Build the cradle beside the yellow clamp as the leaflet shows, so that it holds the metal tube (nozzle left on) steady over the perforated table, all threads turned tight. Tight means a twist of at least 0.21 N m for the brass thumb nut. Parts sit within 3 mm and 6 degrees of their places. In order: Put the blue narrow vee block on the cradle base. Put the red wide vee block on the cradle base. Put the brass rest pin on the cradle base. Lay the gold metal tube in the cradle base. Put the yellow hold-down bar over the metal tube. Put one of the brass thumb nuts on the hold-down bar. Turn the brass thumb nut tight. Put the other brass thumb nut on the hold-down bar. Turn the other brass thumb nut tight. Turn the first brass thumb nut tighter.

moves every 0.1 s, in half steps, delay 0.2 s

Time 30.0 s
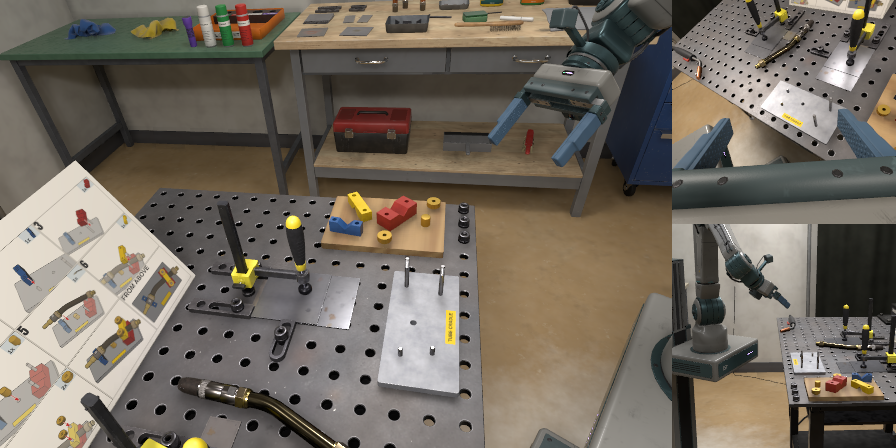C538 R563586395435560454456518588110e619508345

hold
B497500506
B488500521
B477499540
R502498495 B469498556
B467498560
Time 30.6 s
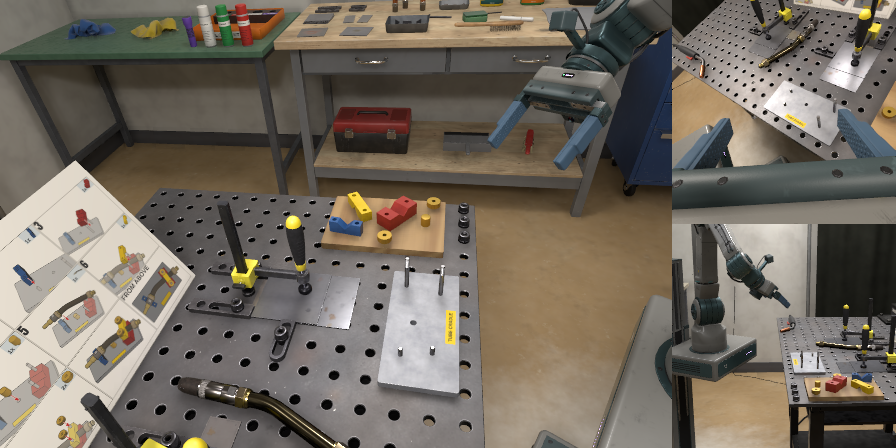C538 R563586391436560452453519586110e620508344

B470498553
B477499538
B488500519
hold
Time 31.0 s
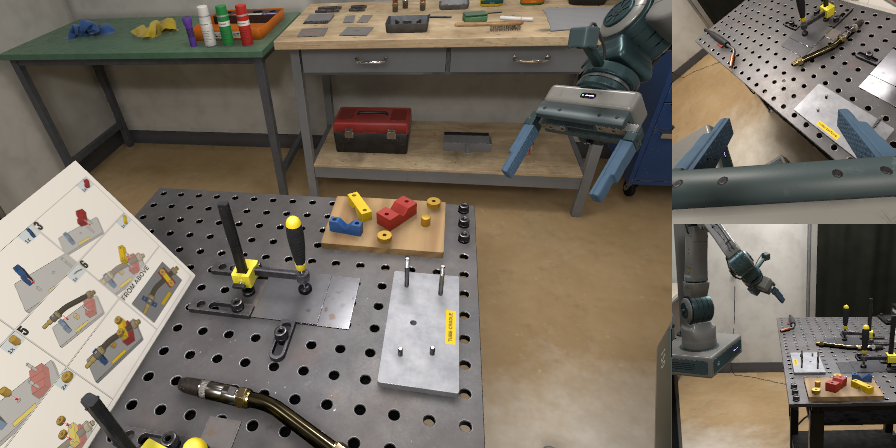C538 R564586372444560443440518578110e628508334

R498502505
hold
hold
hold
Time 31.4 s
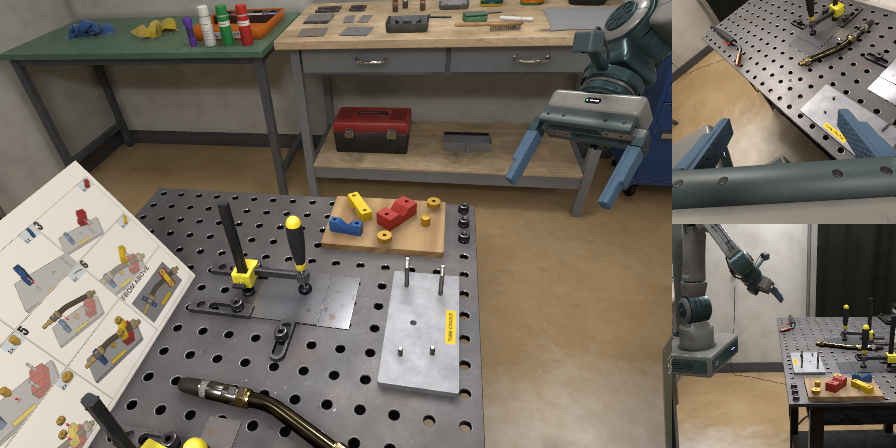C538 R565586369446560441438518576110e630508332

hold
R499500502
R496506509500502496500
R485518528501508487500
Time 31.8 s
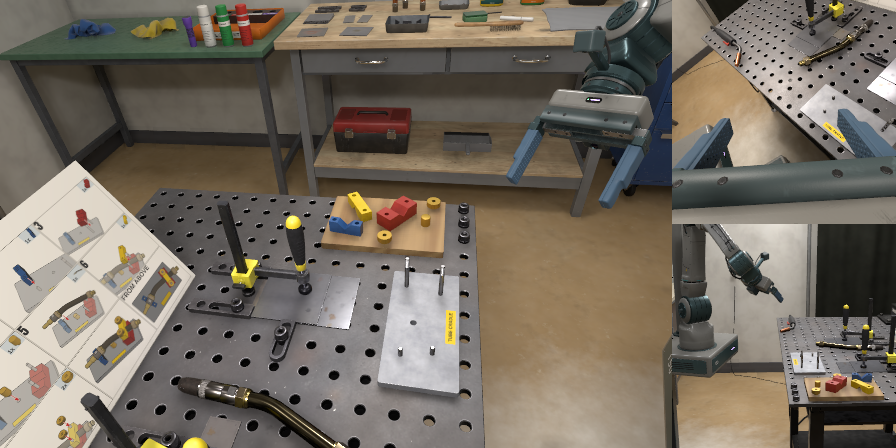C538 R565586369446560441438518576110e630508333

R471532551504516480500
R457546573507524475500
R443558593509532469500
R431568612511538465500
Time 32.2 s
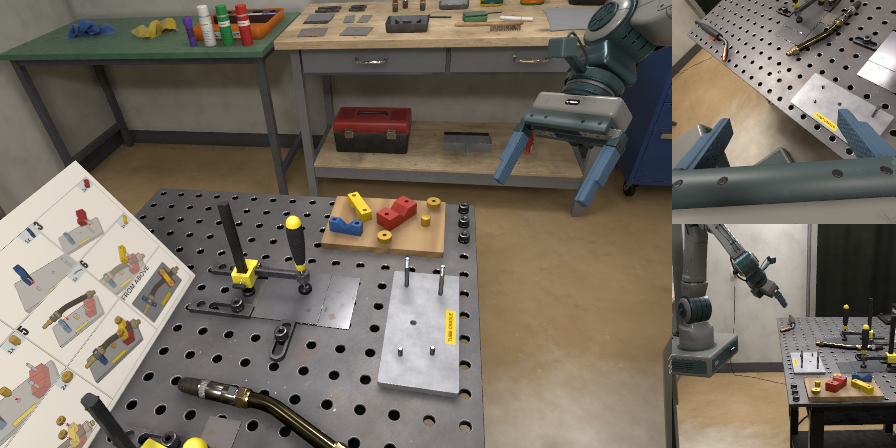C538 R561591376448567447446523581110e627509337

R417574623515544465500
R404578628520550470500
R395578628524554476500
R388574623524554485500
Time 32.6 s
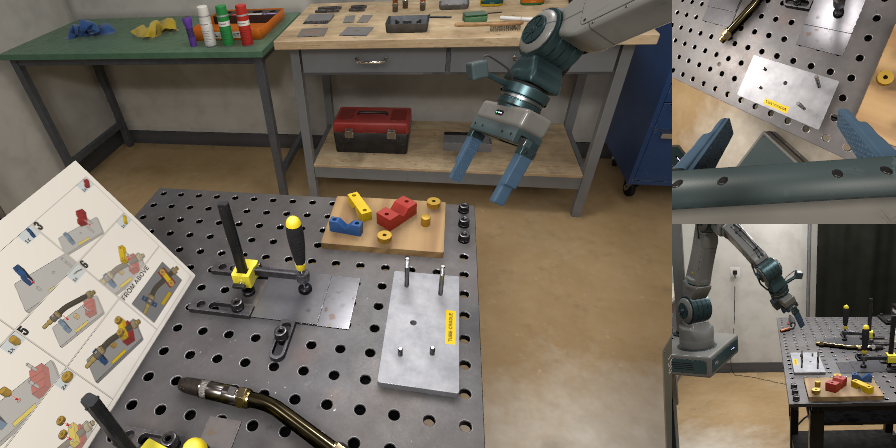C538 R548603396454581463472526592110e617513351

R385566611523550493500e417552549
R388558595522546499500e423552540
R396548576521540503500e432550529
R410536559519532506500e443544521
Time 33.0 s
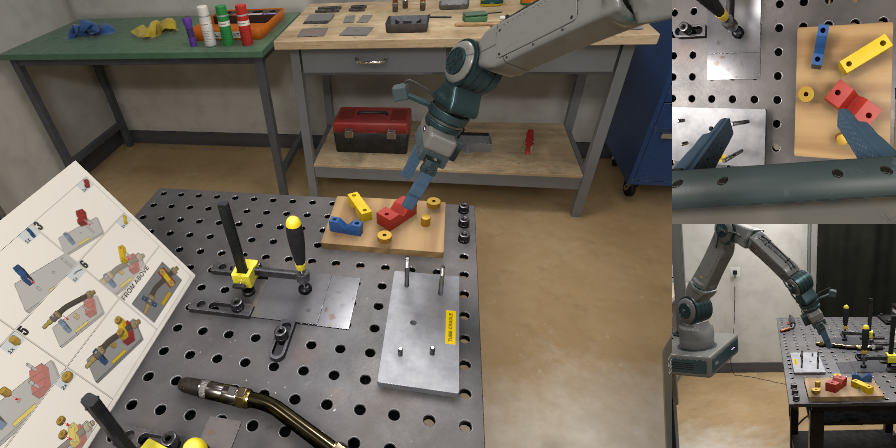C538 R523620423457590496513511599110e600523364

R429526541514524508500e458534512
R453514527509516509500
R478506514
hold
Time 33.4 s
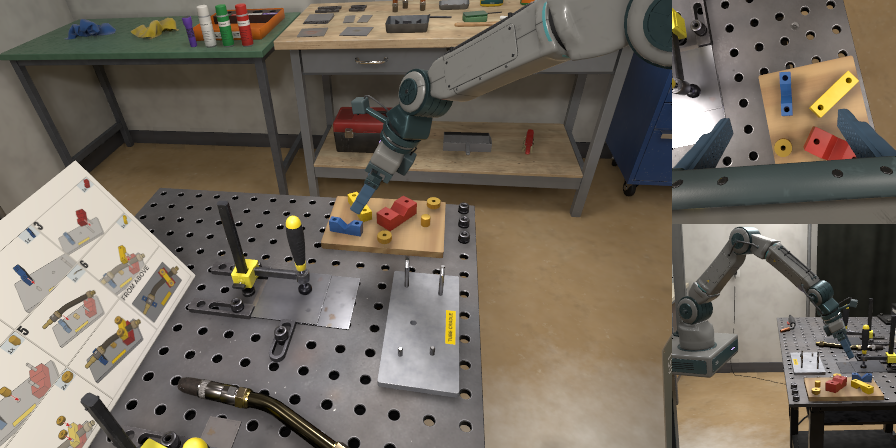C538 R507627433456589514532501595110e587533369

R499498502502502501500
R500500500
R499500497
R498508499500500500460
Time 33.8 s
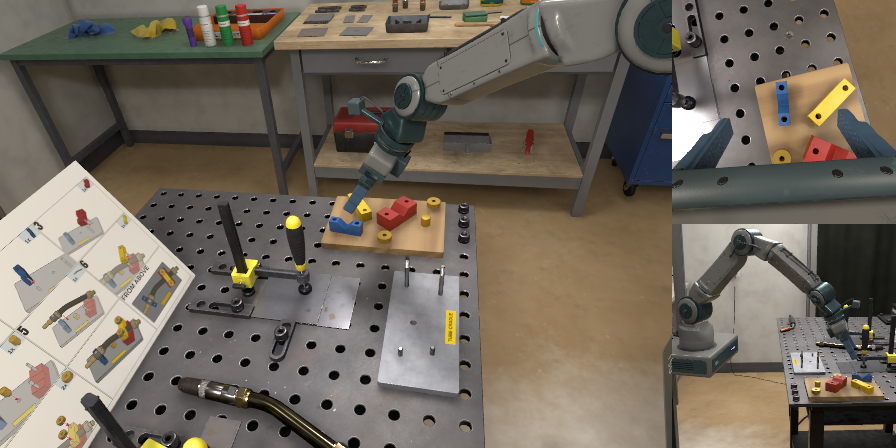C538 R504628435454587517536500593110e585534369

R495524502500500500460
R489538504500500500460
R489544504500500500466
R488542503
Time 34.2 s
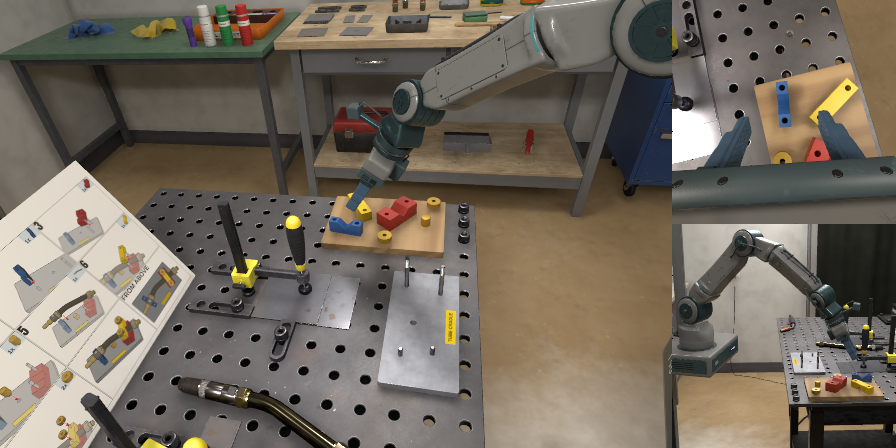C538 R504631435455587518536500593070e584535370

R490542502
R488542503
R489544504
R487542505
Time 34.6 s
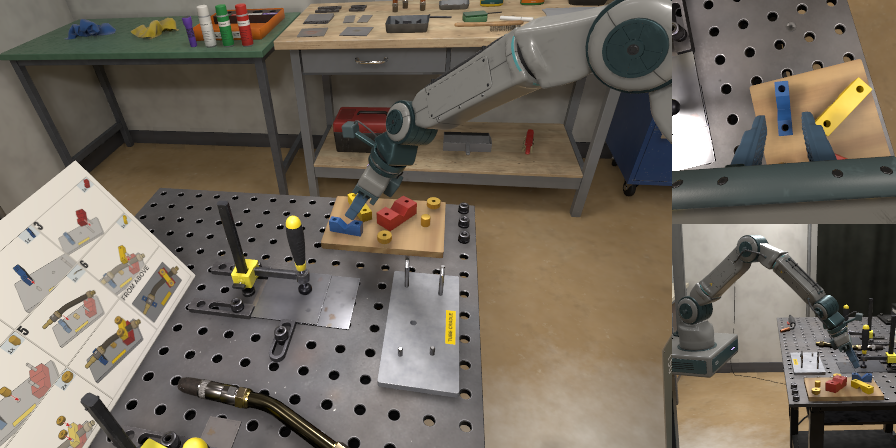C538 R501640436455587518536500593036e581540373

R484540506
R482534505
R485528504
R491518505
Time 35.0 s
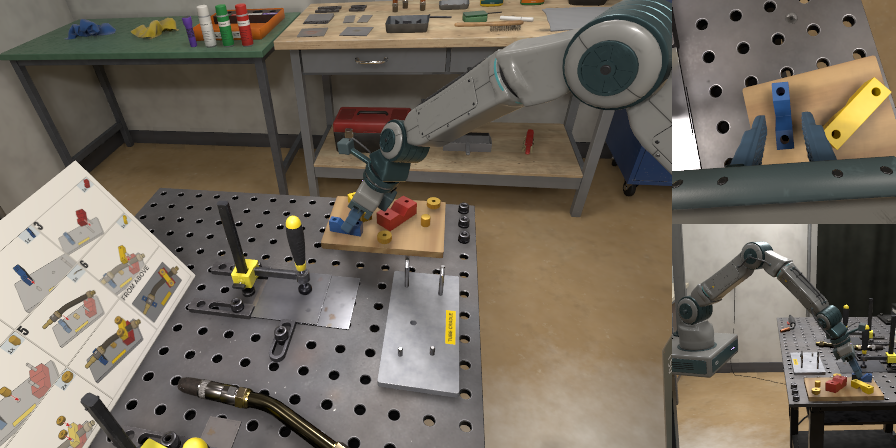C538 R498649437455587518536500593036e578546376

R497508503
hold
hold
R500498500499500502464
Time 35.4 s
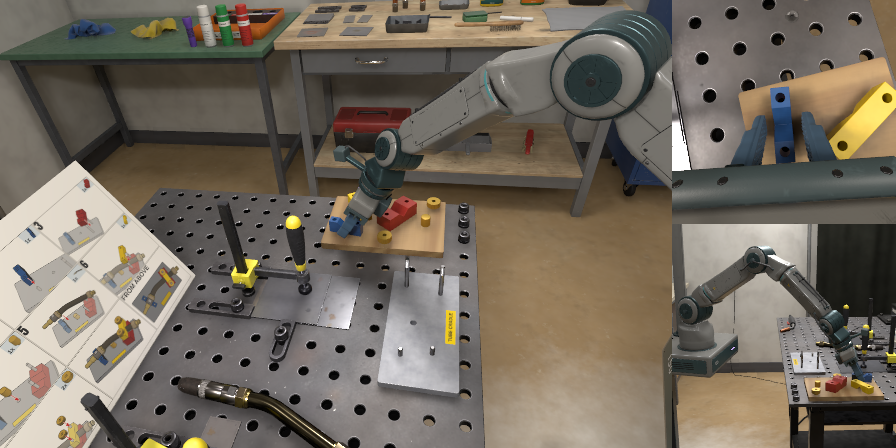C538 R496652438454587518536500593036e575549377

hold
R500500500500500500500
hold
hold
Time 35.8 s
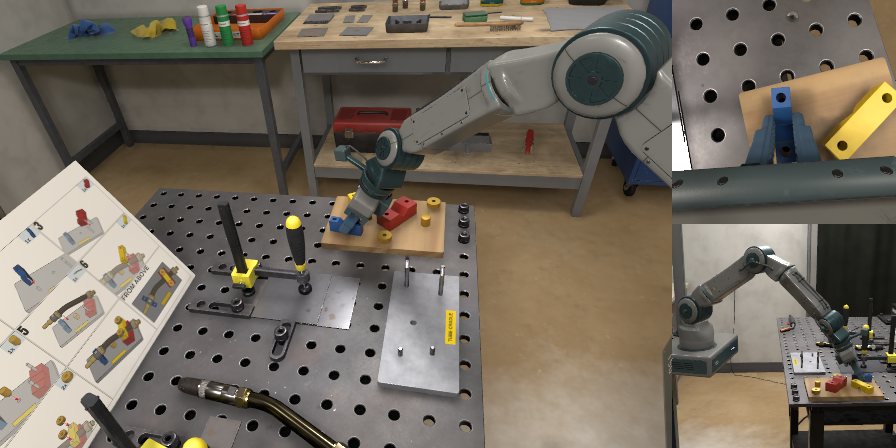C538 R496652438454587517536500593018e576549378

hold
R501476498
R502450496
R505422483500498500500
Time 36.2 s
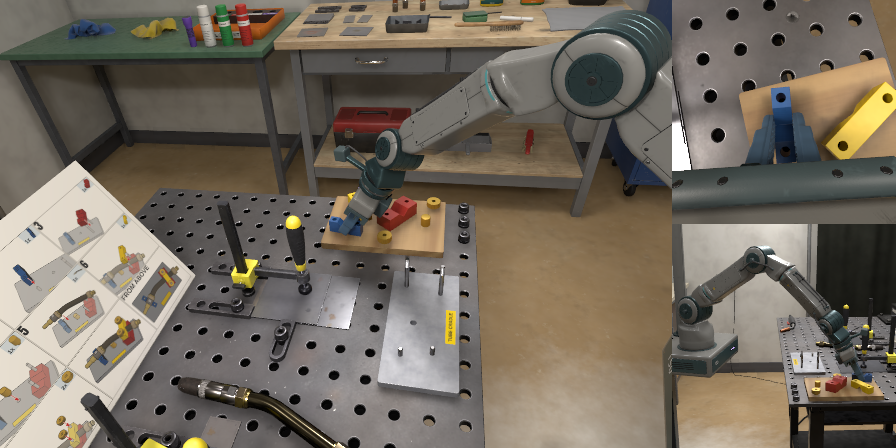C538 R496652438454587518536500593018e576549378

R514414463500494500500
R523424434500492500500e542432455
R529448410500488500500e547434453
R533476396500486500500e546440455
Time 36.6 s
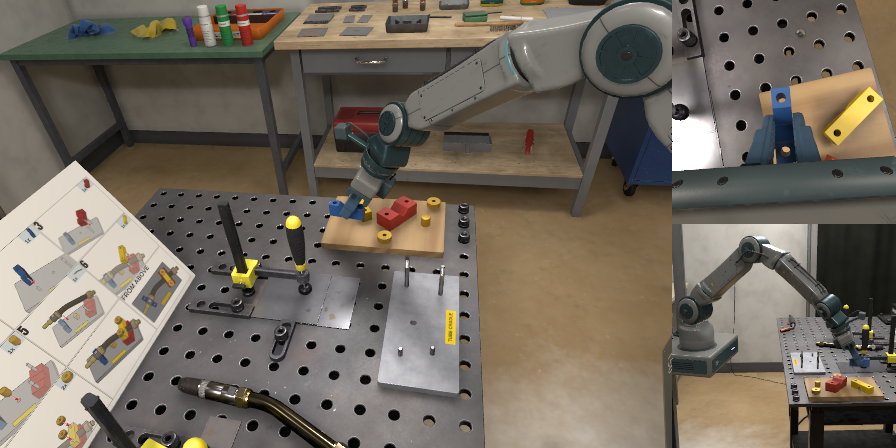C538 R498637433453587516533500594018e579541372

R535492391498486499500e543448458
R536500389498486499500e542456460
R536502389500486500500e541460461
R537502387501486498500e539464461
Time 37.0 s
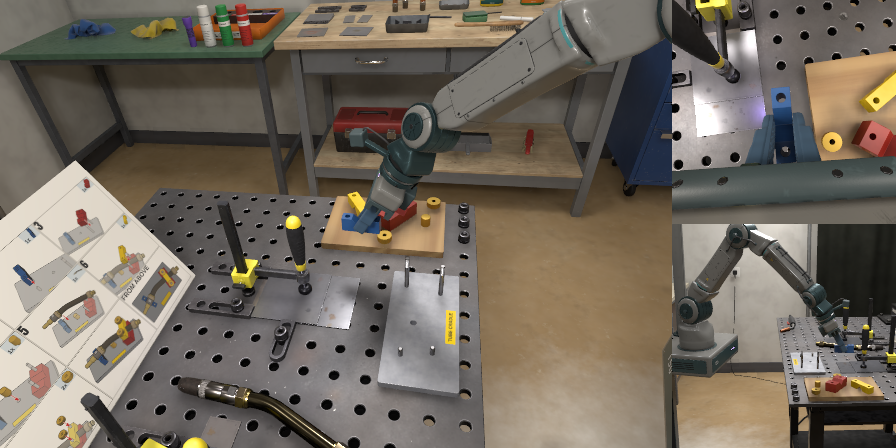C538 R505632411452587512524500597018e589528362

R536500389499486497500
R536500389498486499500
R536502389500486500500
R538506390500486500500
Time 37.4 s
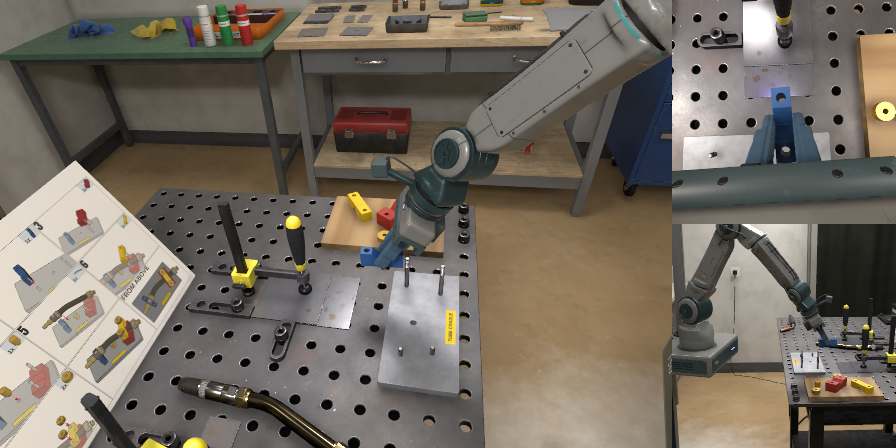C538 R513632388451587507515500599018e597520354

R534516393498486499500
R528542416498488499500
R520564441500492500500
R509566469
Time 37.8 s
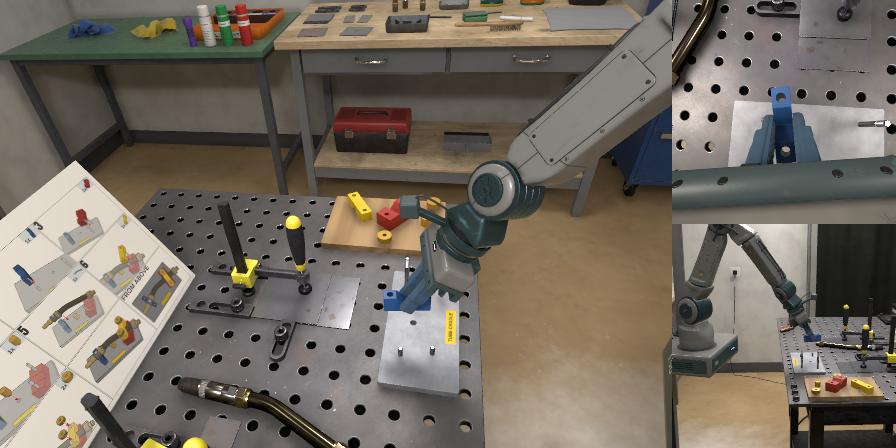C538 R520634365451587503505500600018e604515347

R505550489
R503526499
R501508498
hold
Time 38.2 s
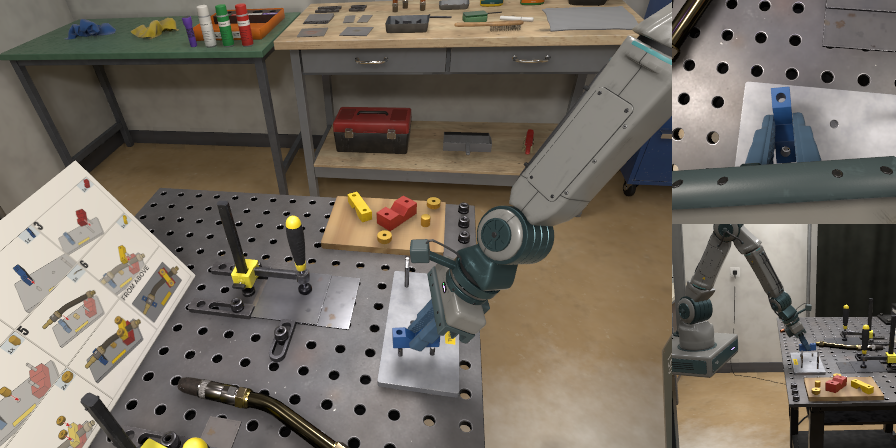C538 R522645359451587501502500600018e601520358

hold
hold
hold
R499500502500498500500
R501500503
